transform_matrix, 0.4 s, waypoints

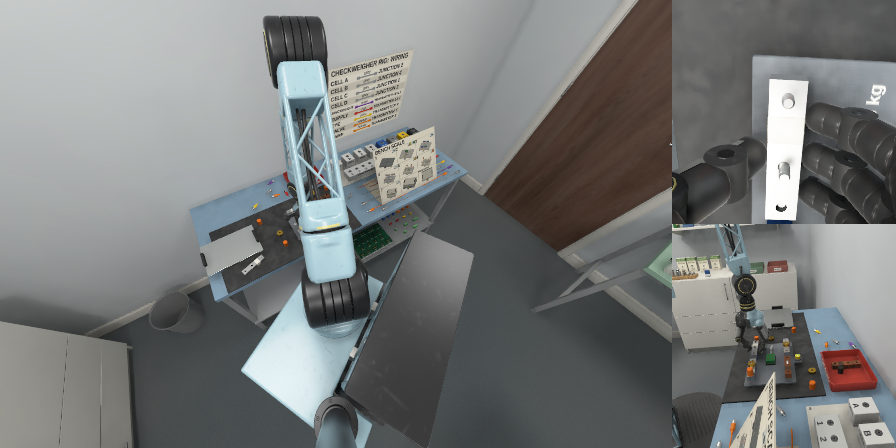R 399 -329 63, 1 0 -100, 87 -49 1, 23, tips 0 -24 176, 30 23 178, 0 23 178, -30 23 178. Base. Camera -24 140 968, 28 -50 -82, -87 -49 0
matrix: 0.494 0.869 0.006 0.399 0.870 -0.494 -0.003 -0.329 0.000 0.006 -1.000 0.063; gripper: 0.023; thumb: 0.000 -0.024 0.176; index: 0.030 0.023 0.178; middle: 0.000 0.023 0.178; ring: -0.030 0.023 0.178
base: 0.000 0.000 0.000

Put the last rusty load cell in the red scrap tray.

matrix: 0.496 0.869 -0.003 0.399 0.869 -0.496 -0.001 -0.329 -0.003 -0.002 -1.000 0.063; gripper: 0.031; thumb: 0.000 -0.027 0.176; index: 0.030 0.025 0.178; middle: 0.000 0.025 0.178; ring: -0.030 0.025 0.178
